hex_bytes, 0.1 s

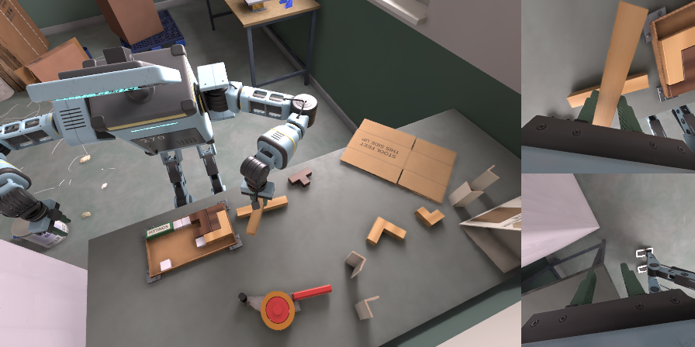R -798 828 351, -1 100 0, -20 0 98, 44. L -56 822 432, 0 100 0, -97 0 26, 34. Base. Camera 1731, -5 82 56, 100 6 0

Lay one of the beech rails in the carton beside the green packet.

8008008008008008009918DB91D8117F97FF8FDFFF800800800
